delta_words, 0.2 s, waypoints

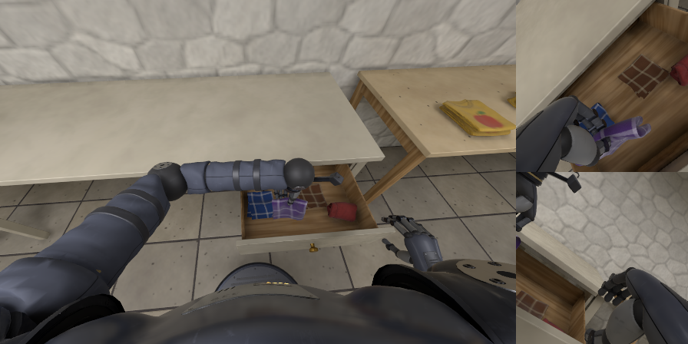R 385 521 150, -5 73 68, -6 -68 73, 52, tips 15 12 125, 21 81 126, 4 78 125, -12 78 122, -27 80 109. L 108 545 258, -1 95 -32, -3 -32 -95, 1, tips 15 -42 123, 21 -56 125, 4 -59 124, -13 -54 122, -27 -55 109. Base. Head -5 55. Camera 1354, 0 82 57, 100 0 0

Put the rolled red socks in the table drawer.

R left 7 down 9 near 23 tipaway 3 tipleft 1 close 7t500504500i500495500m500497500r500497500l500498500 L right 11 down 13 near 5 tipnear 2 close 1t501494498i500504499m500501500r500500500l500500500 B500500500
